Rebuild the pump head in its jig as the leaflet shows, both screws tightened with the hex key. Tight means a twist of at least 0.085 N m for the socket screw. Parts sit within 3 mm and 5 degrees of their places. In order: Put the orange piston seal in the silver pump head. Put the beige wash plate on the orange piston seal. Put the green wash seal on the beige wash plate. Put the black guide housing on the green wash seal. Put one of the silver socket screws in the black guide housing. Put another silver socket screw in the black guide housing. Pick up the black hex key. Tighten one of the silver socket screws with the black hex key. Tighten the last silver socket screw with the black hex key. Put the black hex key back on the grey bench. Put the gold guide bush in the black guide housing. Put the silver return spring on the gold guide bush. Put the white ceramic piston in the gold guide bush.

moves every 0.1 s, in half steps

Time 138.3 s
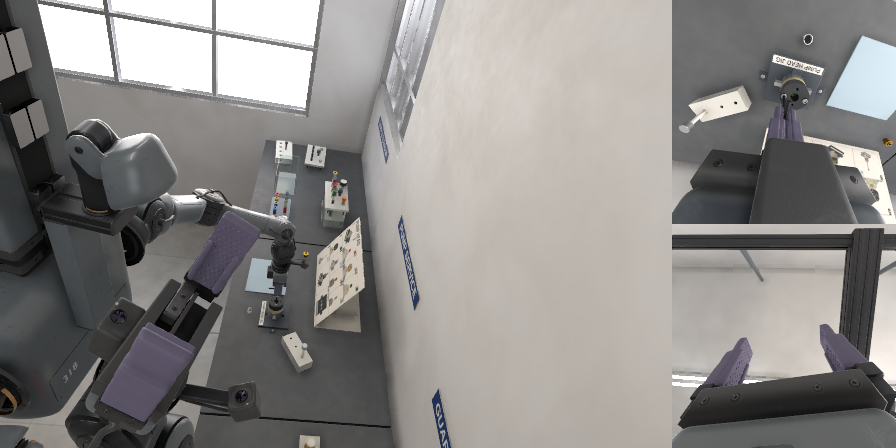C538 R491547296538408494519502598094e477688299 L498806524500600500501500600004e437700504

L500502500500562502500e506494501
L498502500502520500500
hold
hold
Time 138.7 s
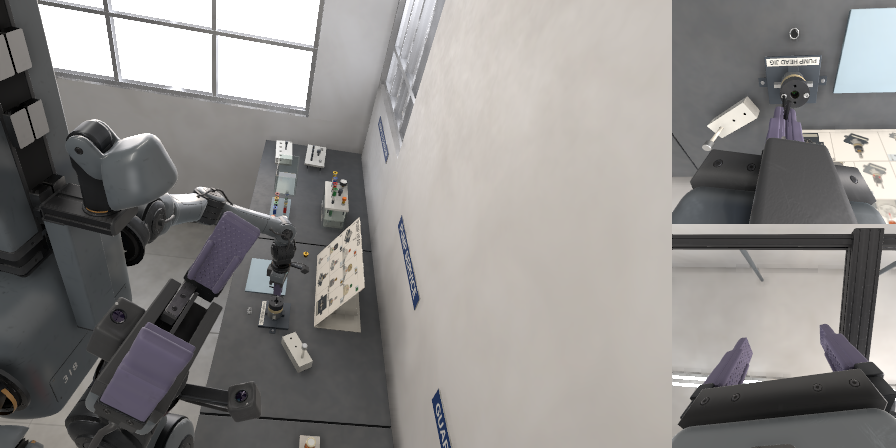C538 R491547296538408494519502598094e477688299 L498806524501600500520500598004e438699504

L500494500500492502500
L500488500500480502500
L500488500500444500500
L502494500500408500500
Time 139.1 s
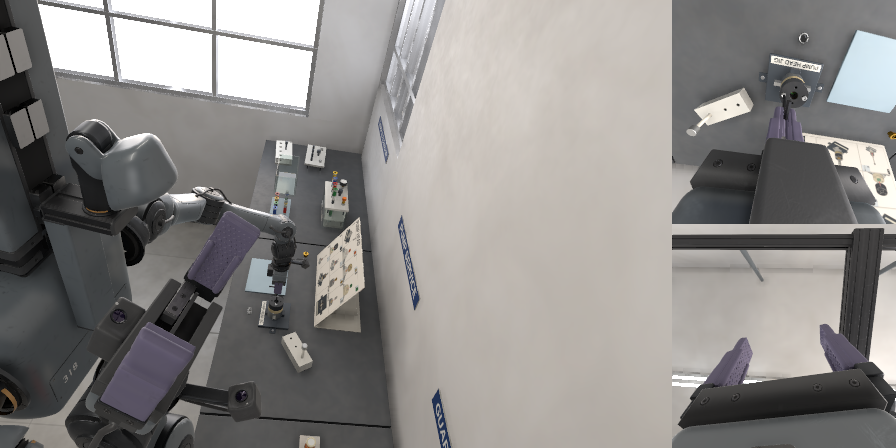C538 R491547296538408494519502598094e477688299 L498804524500600500489500599004e437699505

L500498500500394500500
L502498502500392500500e491526486
L500500500500392500500
L498502500500392500500
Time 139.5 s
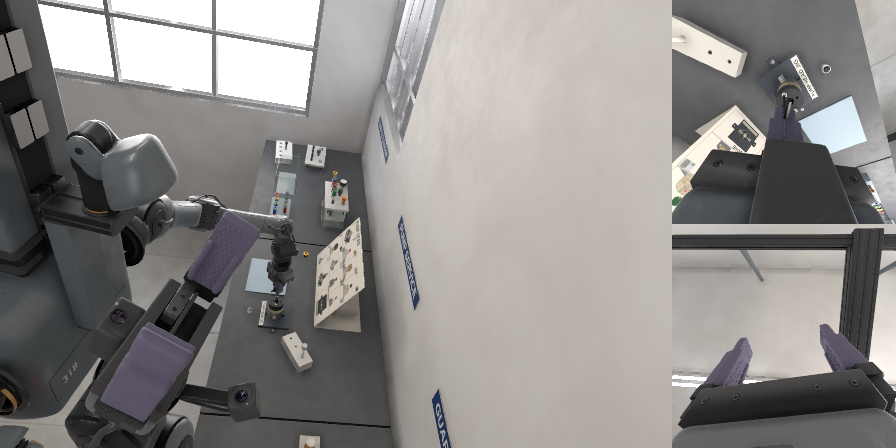C538 R491547296538408494519502598094e477688299 L498804524500600500419500559004e435704502

L498500502500392500500
L500500500500392500500
L500500498500392502500e495530476
L500500500500392502500
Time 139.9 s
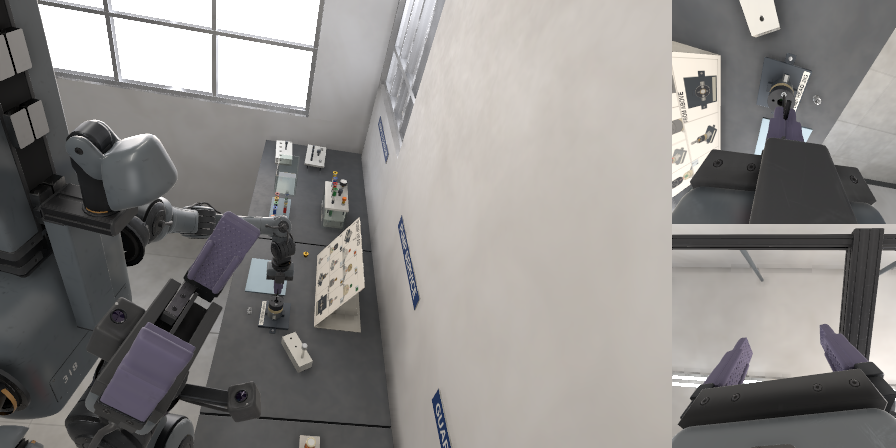C538 R491547296538408494519502598094e477688299 L498804524500600500402500479004e434710498

L500500500500392500500
L500500500500392500500
L498502498500390500500
L500500500500390500500e498530470
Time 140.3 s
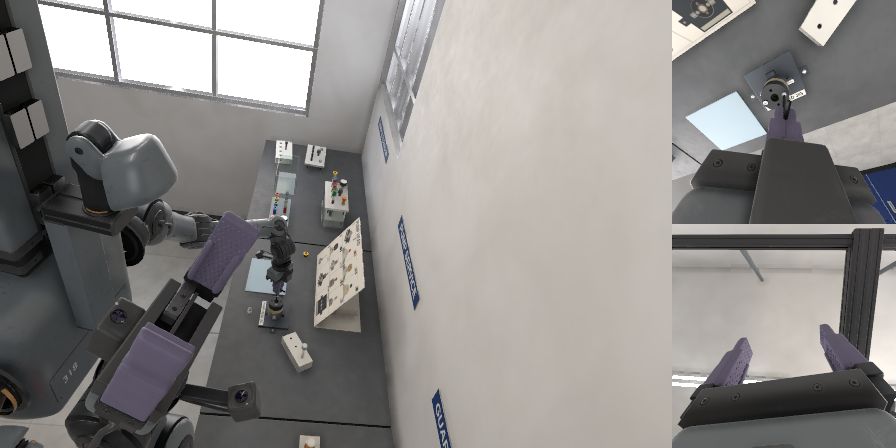C538 R491547296538408494519502598094e477688299 L498804524500600500451500413004e433715493

L500500500500392500500
L500502498500392500500
L502500500502392500500
L502500500500392502500
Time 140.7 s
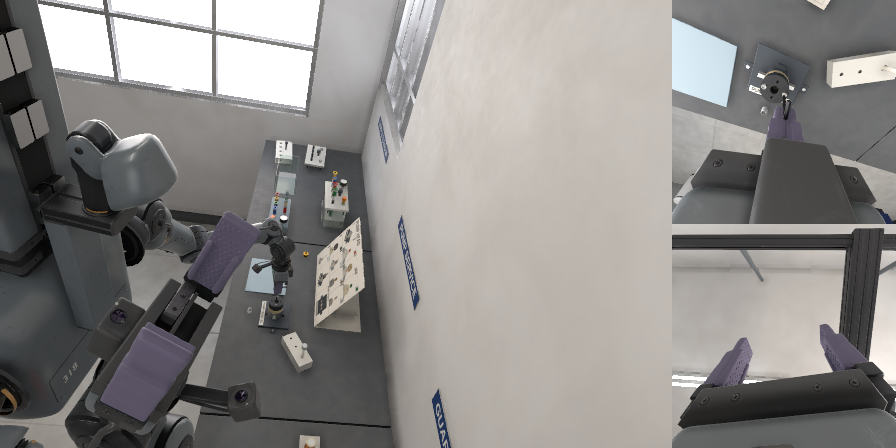C538 R491547296538408494519502598094e477688299 L498804524500600500531500405004e433722486

L500500500500394500500
L502500500500392500500e504532452
L500500498500392500500
L502500498500392500500
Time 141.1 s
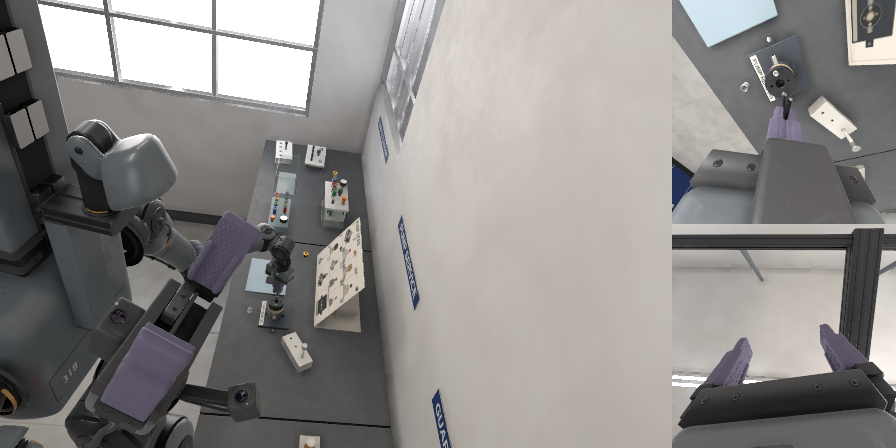C538 R491547296538408494519502598094e477688299 L498804524500600499592500460004e435728476

L500500502502392502500
L502500500502392500500
L502500500502394500500
L500500500500394500500
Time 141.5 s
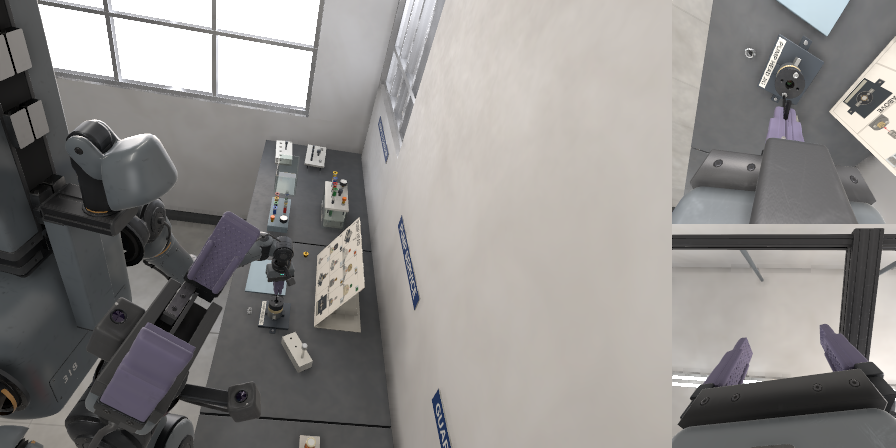C538 R491547296538408494519502598094e477688299 L498804524500600500591500541004e436733466

L502498502500392500500
L502500502502392500500
L500500502502394500500
L498500500500400500500
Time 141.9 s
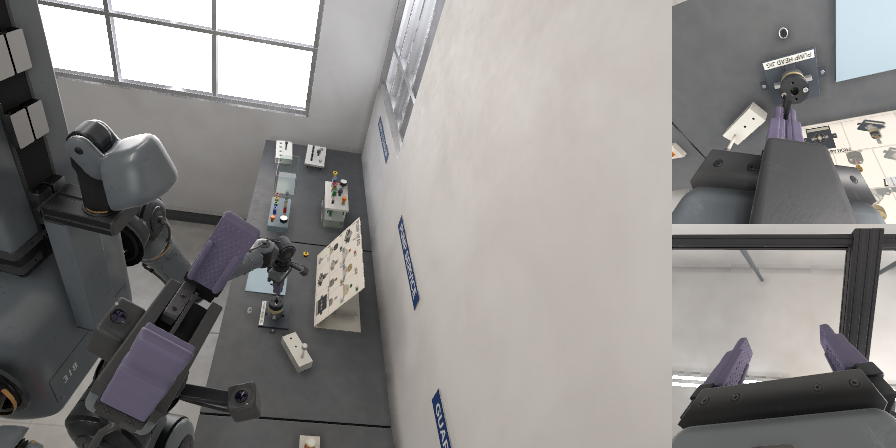C538 R491547296538408494519502598094e477688299 L498804524500600500531500595004e437735459

L500500502500438502500
hold
hold
hold
hold
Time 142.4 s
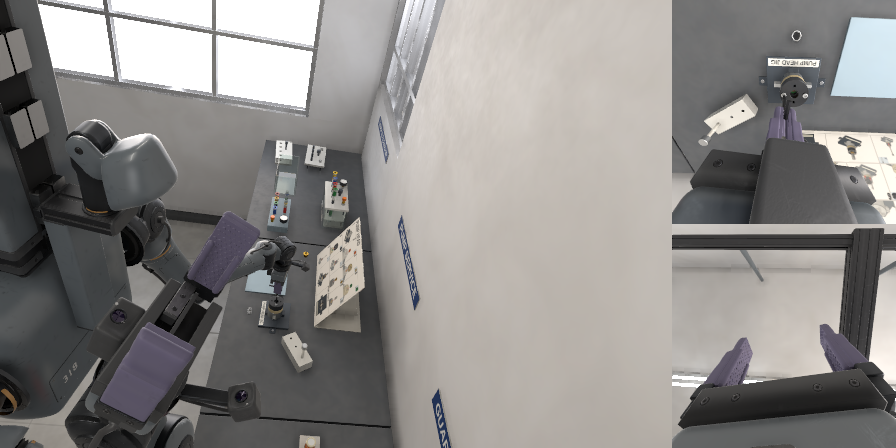C538 R491547296538408494519502598094e477688299 L498804524500600500514500599004e438735459

hold
L500502498
L500506498
L500510500
L500510500500506498500
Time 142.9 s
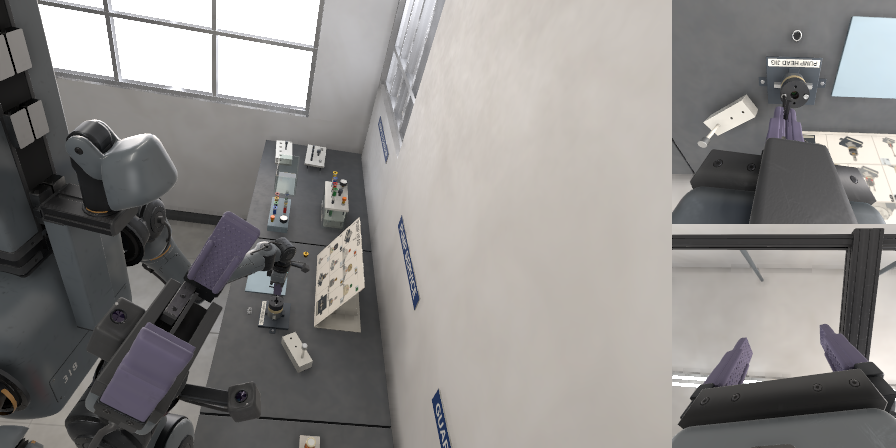C538 R491547296538408494519502598094e477688299 L498806524500600500515500599004e438735459

L500506500500544498500e493496514
L500502500502586500500
L498500500500604500500
L498500500500608500500
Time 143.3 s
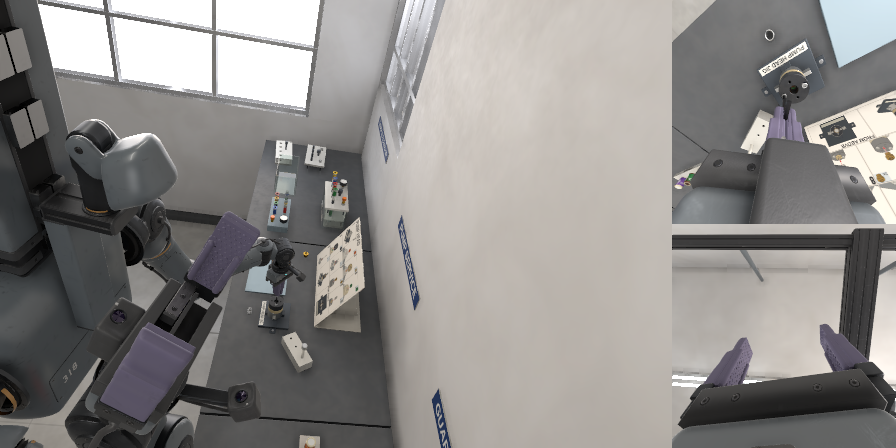C538 R491547296538408494519502598094e477688299 L498806524501600500571500570004e436734462

L498500500502608502500
L498500500502608502500e492484540
L498500502500608500500
L498500502500608500500
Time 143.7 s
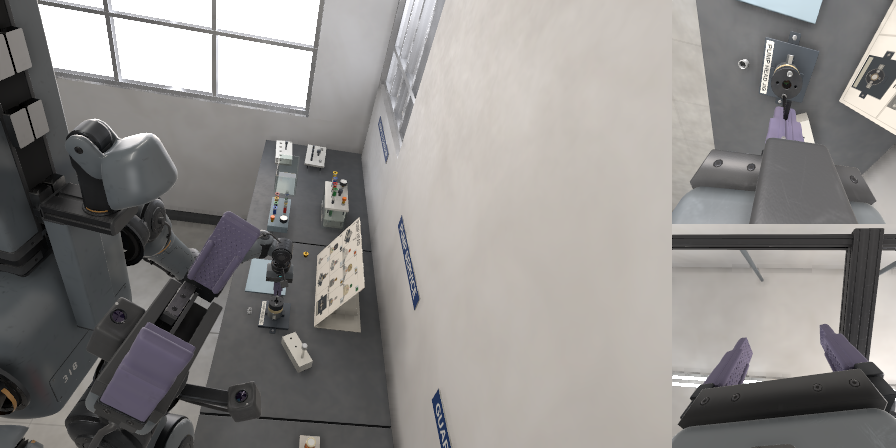C538 R491547296538408494519502598094e477688299 L498806524501600500600499495004e435731470

L500500500502608500500
L500500500502608500500
L498500502500608502500
L498500502500606502500
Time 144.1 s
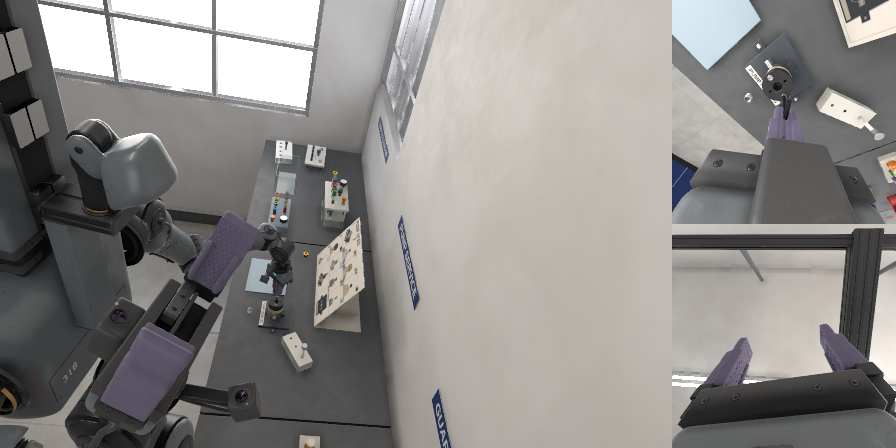C538 R491547296538408494519502598094e477688299 L498806524500600500564500423004e434726480

L498500500500606500500
L498500500500608500500
L500500500500608500500
L500500500500606502500
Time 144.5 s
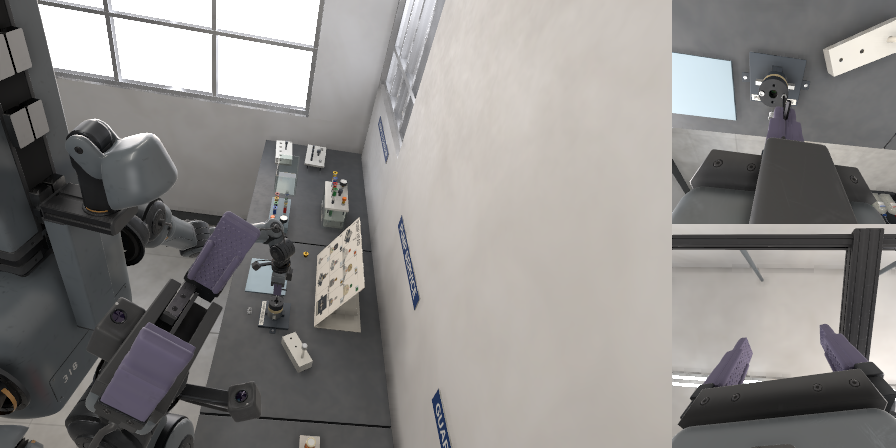C538 R491547296538408494519502598094e477688299 L498806524501600500487500401004e433719489

L500500500502606502500
L498500500502608500500
L498500502500608500500
L500500502500606502500
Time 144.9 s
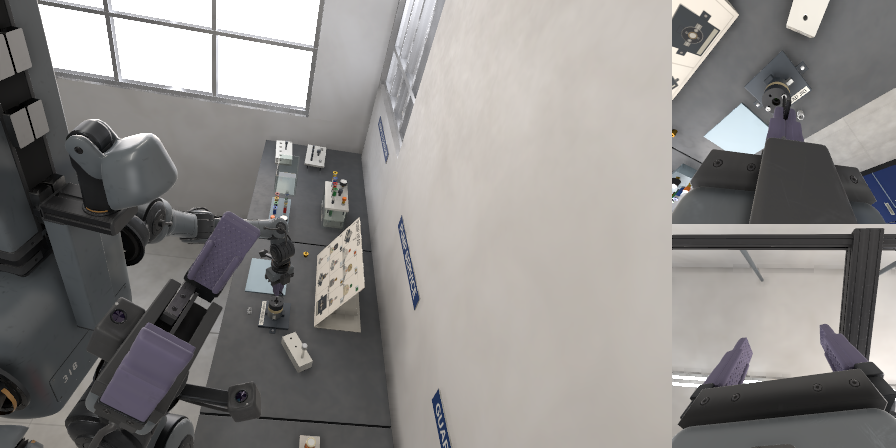C538 R491547296538408494519502598094e477688299 L498806524501600499418500443004e433713495

L500500500502606502500
L500500500502606500500e503480516
L500500500500606500500
L500500500500608500500
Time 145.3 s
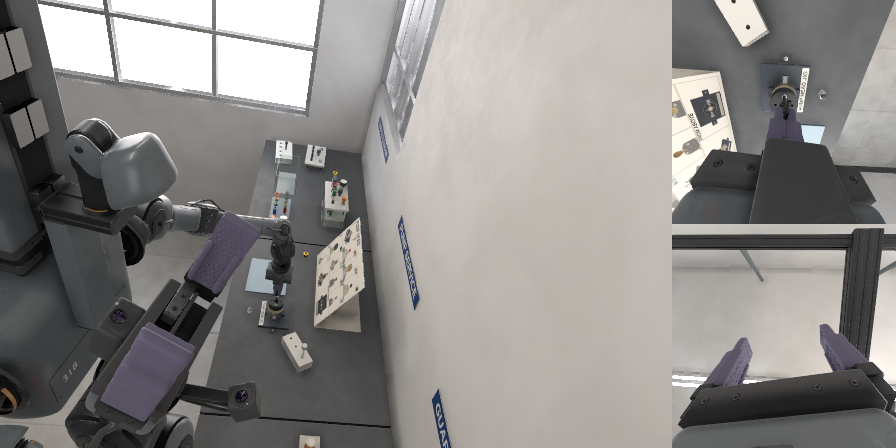C538 R491547296538408494519502598094e477688299 L498806524500600499402501521004e435707499

L500500500502608500500
L500500500502606500500
L500500500502606502500e508482511
L500500500502600502500
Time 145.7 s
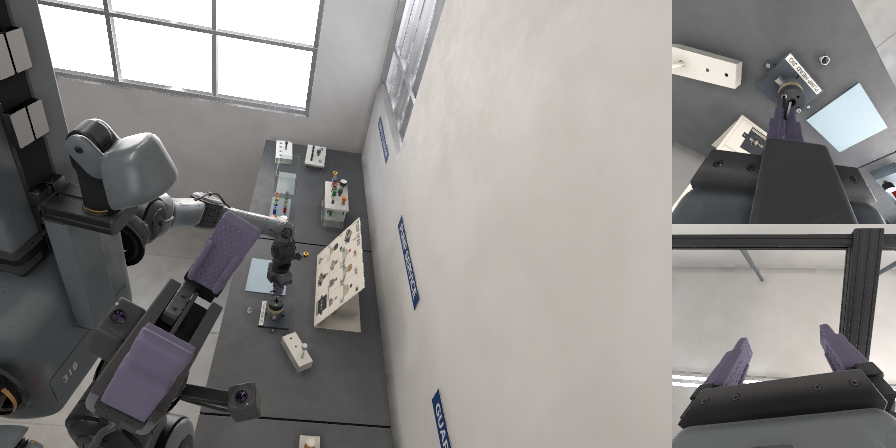C538 R491547296538408494519502598094e477688299 L498806524500600500449500586004e437702502

L500500500500562500500
hold
hold
hold
hold
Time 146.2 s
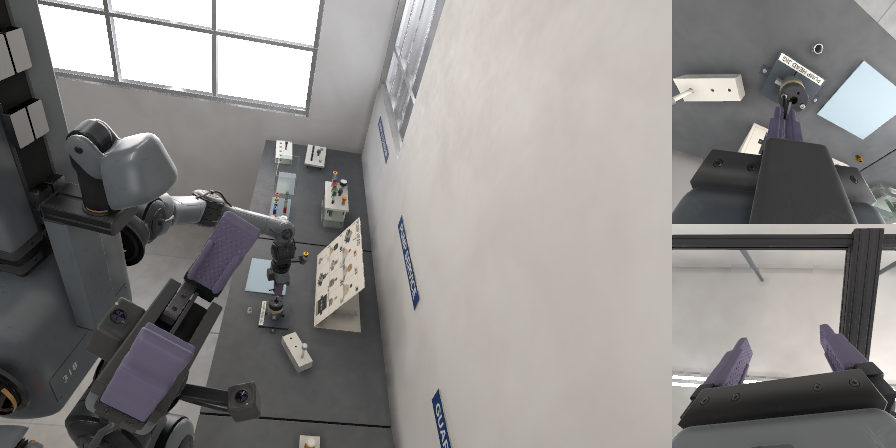C538 R491547296538408494519502598094e477688299 L498807524500600500465500594004e437701503

L500500500500546500500
L500500500500586500500
L500500500500562502500
hold
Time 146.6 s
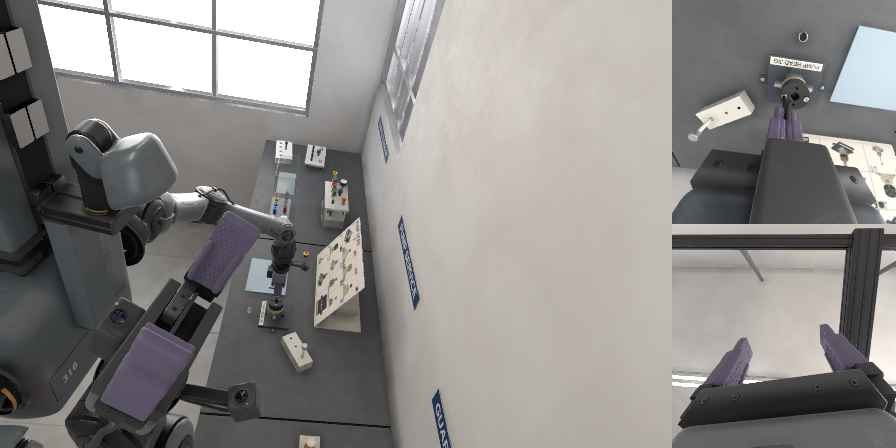C538 R491547296538408494519502598094e477688299 L498807524500600500505500600004e439698504

L498500500502502500500
hold
L500500500500500500500
hold
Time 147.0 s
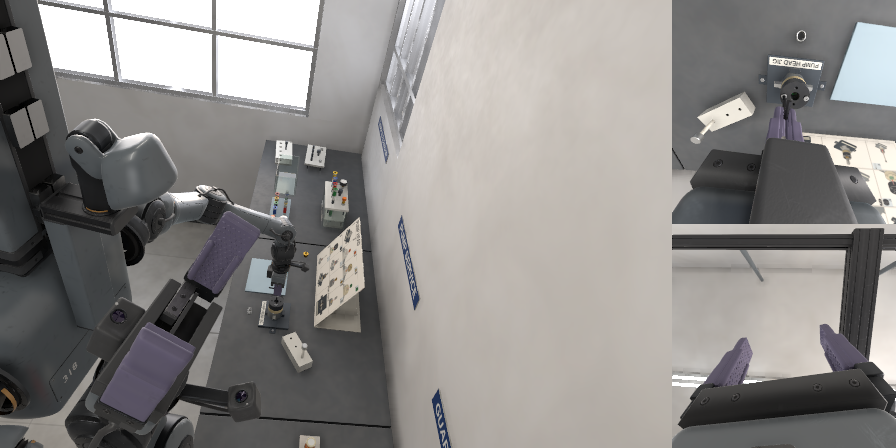C538 R491547296538408494519502598094e477688299 L498807524500600500506500600004e439698505

L500500500500504500500
L500500500500526500500
L500500500500548500500
L500500500500558500500
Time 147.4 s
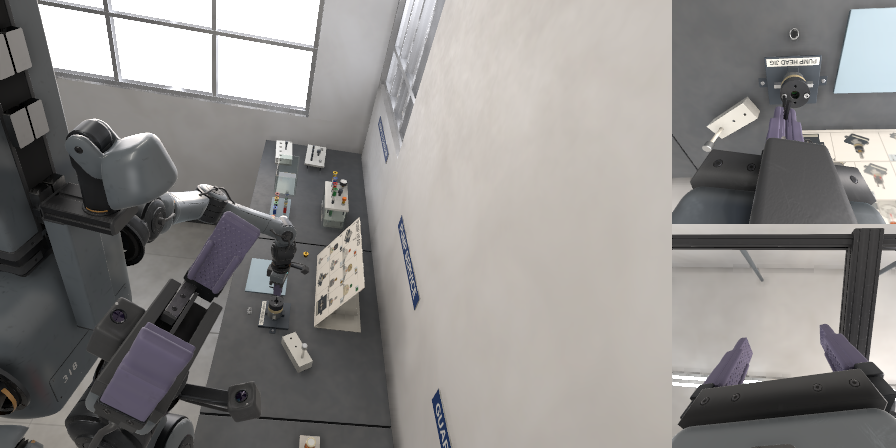C538 R491547296538408494519502598094e477688299 L498807524500600500526500597004e439697505

L500500500500556500500
L500500500502534500500
hold
L500500500500500500500
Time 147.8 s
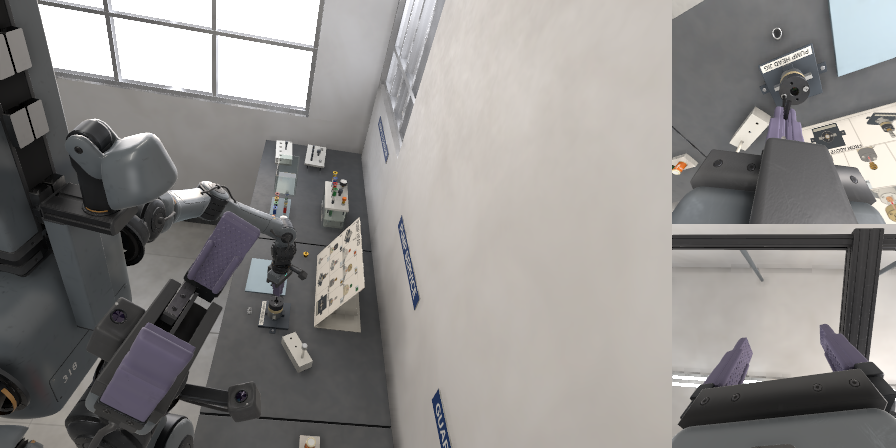C538 R491547296538408494519502598094e477688299 L498807524500600500550500586004e440695506

hold
hold
L500500500500494500500
L500498500500490500500
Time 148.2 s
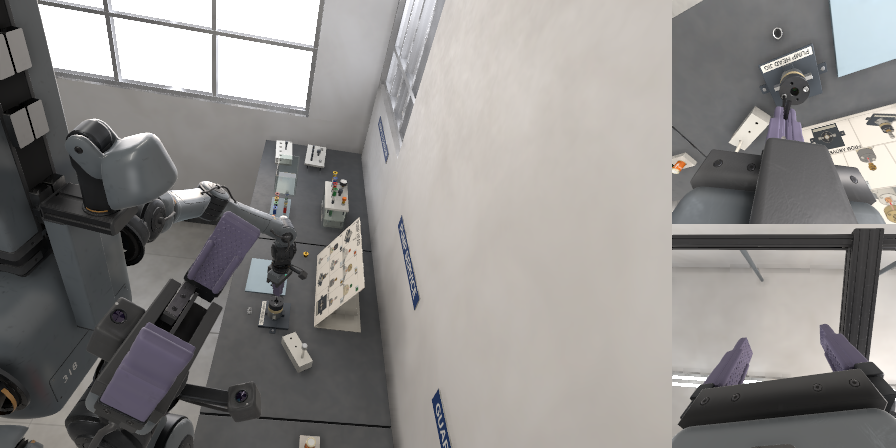C538 R491547296538408494519502598094e477688299 L498807524500600500549500587004e440695506

L500496500500490500500
L500494500500492500500
hold
hold
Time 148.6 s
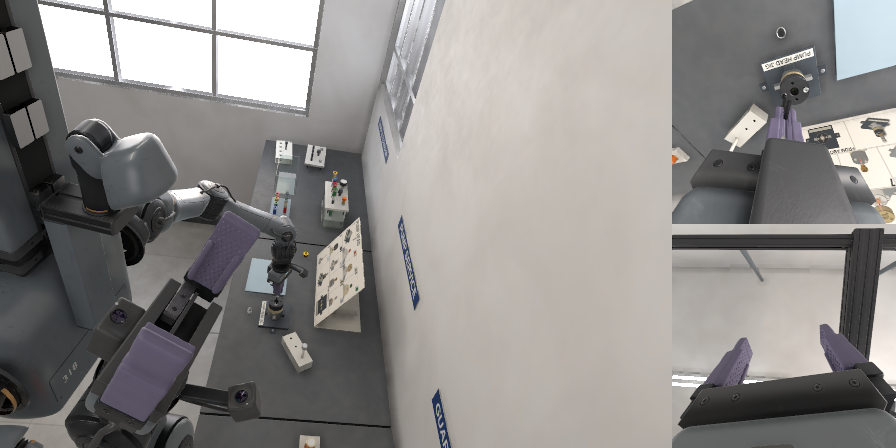C538 R491547296538408494519502598094e477688299 L498806524500600500544500590004e439695506

L500500500
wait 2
L500498500
L500494500500492500500e494504499
L500494500500456500500
L498498500500418500500
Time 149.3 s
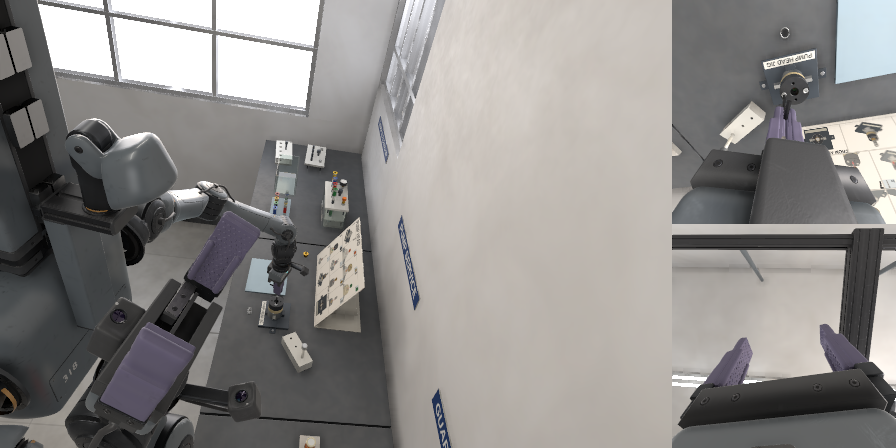C538 R491547296538408494519502598094e477688299 L498805524500600500530500595004e438696506

L500498502500402500500
L500500500500400500500
L500500500500398500500
L498500500500398500500e491526487
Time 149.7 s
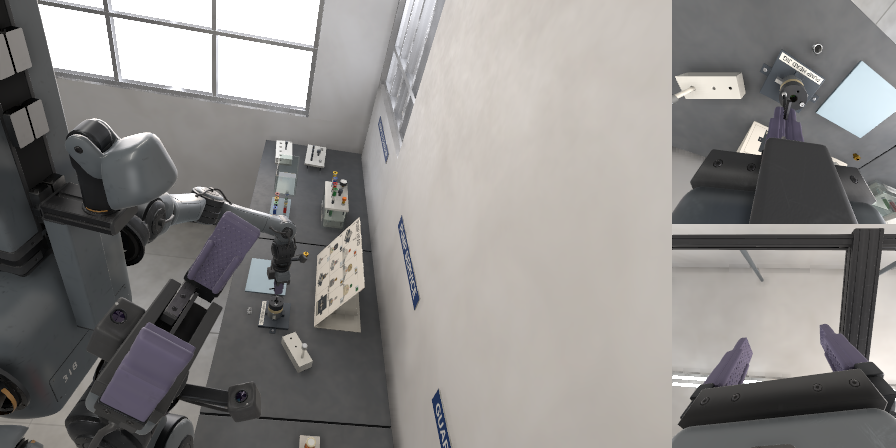C538 R491547296538408494519502598094e477688299 L498805524500600500455500589004e437700504

L500500502500400500500
L500500500500400500500
L500500500500398500500
L498500500500398500500
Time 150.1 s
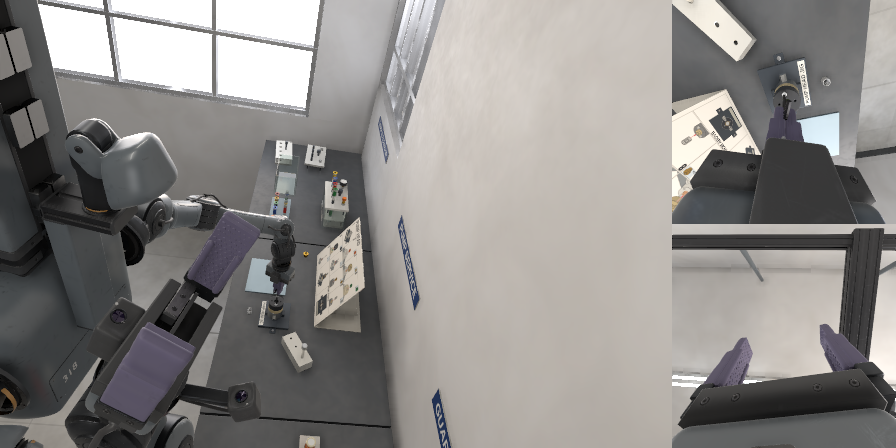C538 R491547296538408494519502598094e477688299 L498804525500600500405500531004e435705501

L498500500500398500500e494528483
L500500500500398500500
L500500498500398500500
L500500500500398500500
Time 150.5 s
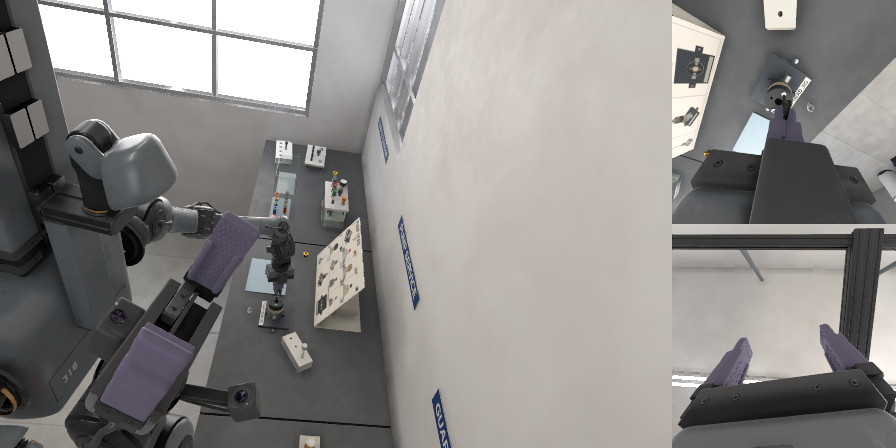C538 R491547296538408494519502598094e477688299 L498804524500600500411500455004e433710497

L500500500500400500500
L500500500500406500500
L500500500500442500500
L500500500500480500500
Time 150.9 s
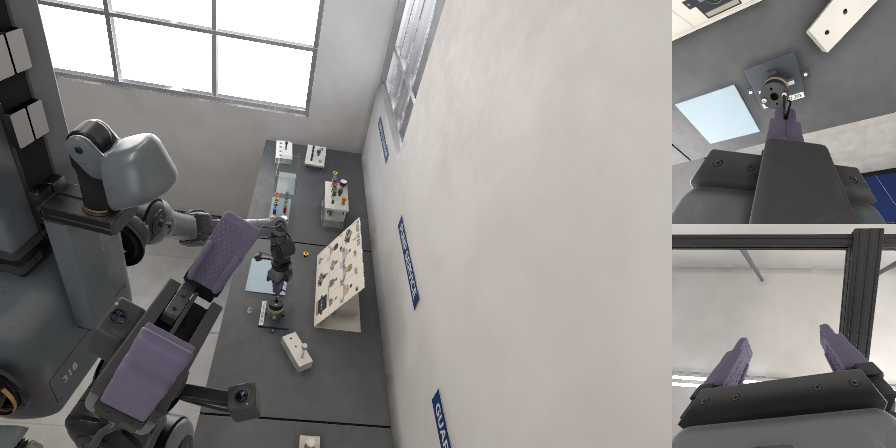C538 R491547296538408494519502598094e477688299 L498805524500600500455500411004e433714494

hold
hold
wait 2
L500504500
L500508500
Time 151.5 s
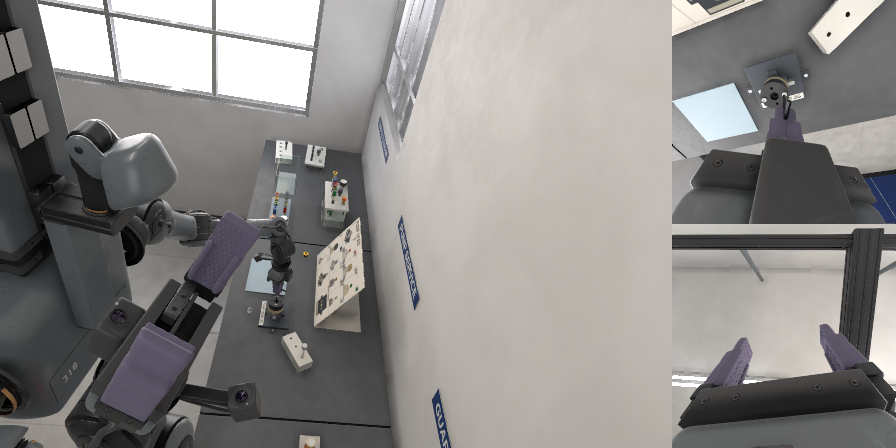C538 R491547296538408494519502598094e477688299 L498805525500600500457500410004e433714494

L500510498
L500510500500506500500
L500506500500532500500e502498502
L500500500500560500500
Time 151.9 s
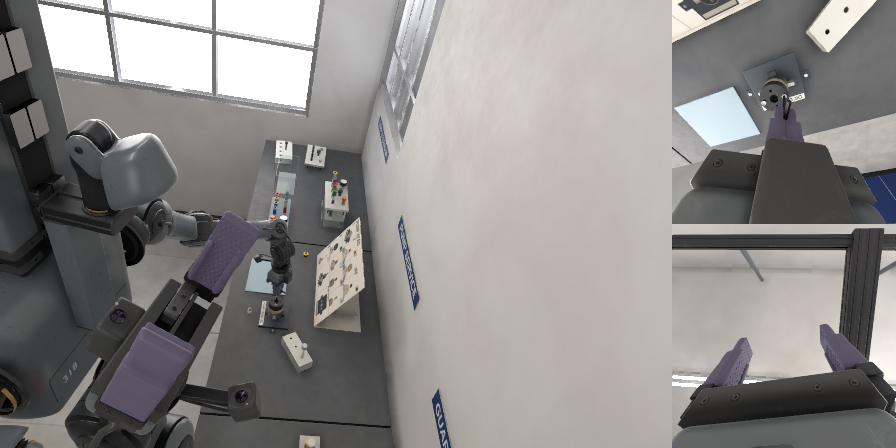C538 R491547296538408494519502598094e477688299 L498807524500600500452500412004e434714494

L500500500500572500500
L500500502500568500500
L500500500500542502500
hold
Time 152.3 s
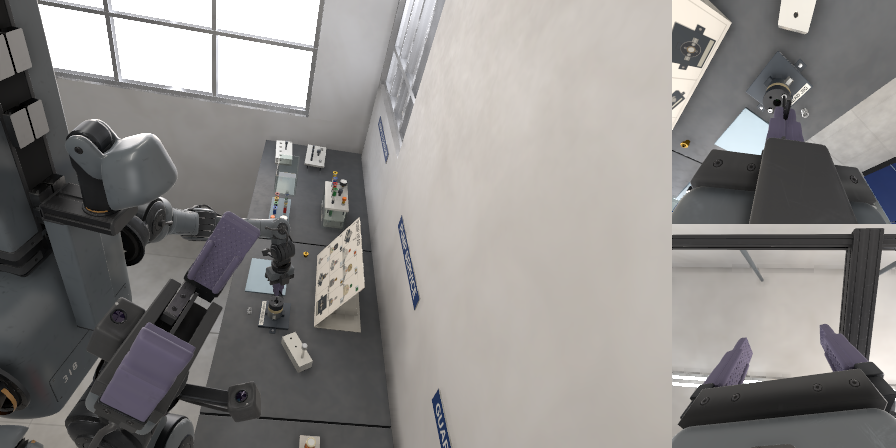C538 R491547296538408494519502598094e477688299 L498807524500600500415500447004e435711497

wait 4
L498502500
hold
hold
L498502500500530500500
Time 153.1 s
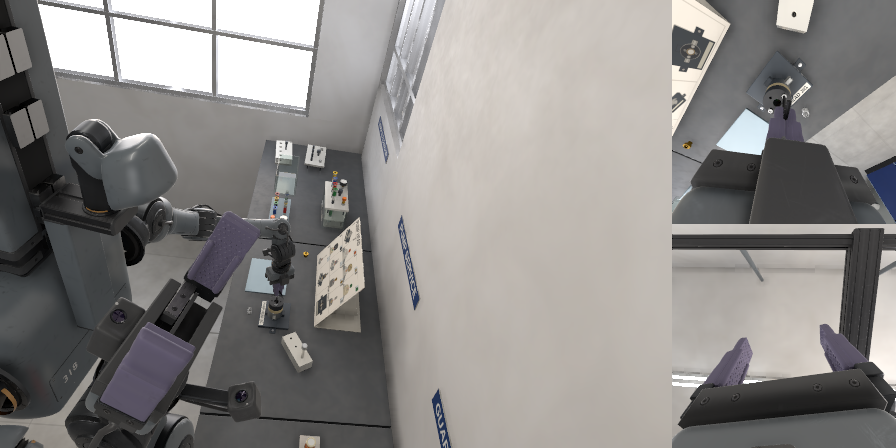C538 R491547296538408494519502598094e477688299 L498807524500600500415500448004e435711497

L500502500500560500500
L500502500502570500500
L500502498502566500500
L500502500502542500500
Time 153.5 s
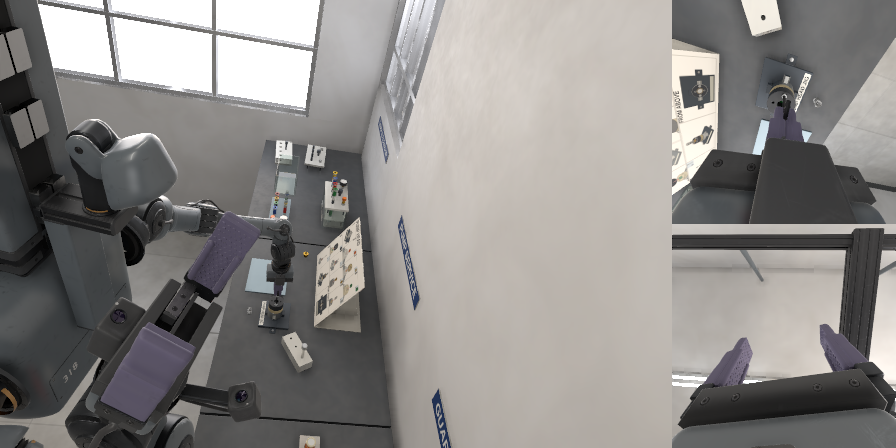C538 R491547296538408494519502598094e477688299 L498807524500600500400500492004e435708499

hold
hold
L500502500500526500500
L500502500500546500500e500496502
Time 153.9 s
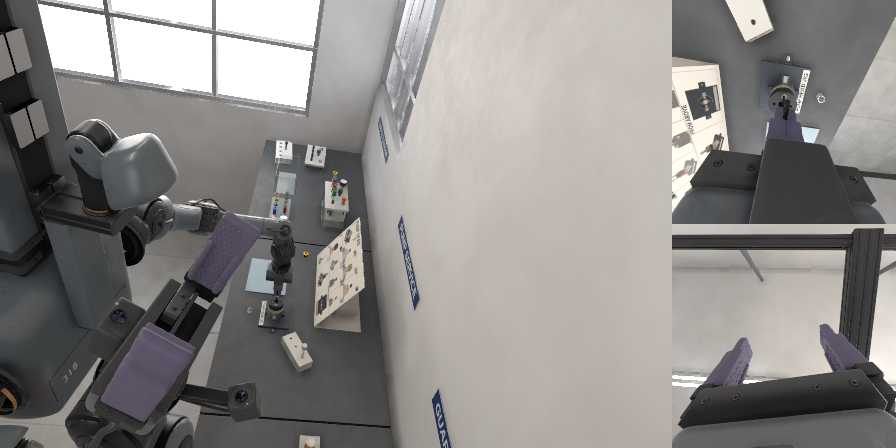C538 R491547296538408494519502598094e477688299 L498807524500600500400500506004e436706500

L500502500500532500500
L500502498502512500500
hold
hold
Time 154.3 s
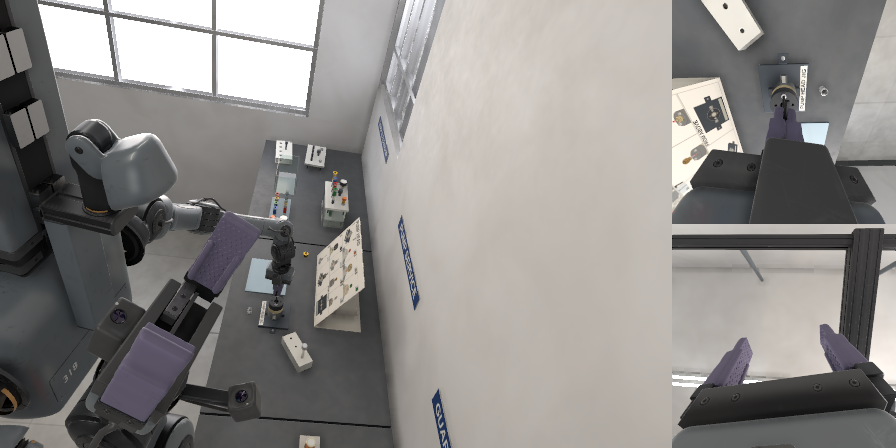C538 R491547296538408494519502598094e477688299 L498807524500600500402500520005e436706500

L500502500500490500500
L500500500500478500500
L500498500500480500500
L500494500500488500500
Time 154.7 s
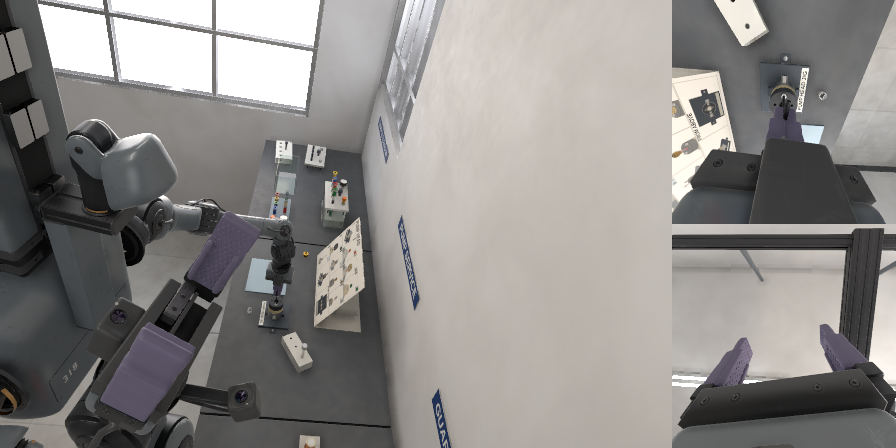C538 R491547296538408494519502598094e477688299 L498807524500600500400500510004e435707500

hold
hold
hold
L500490500
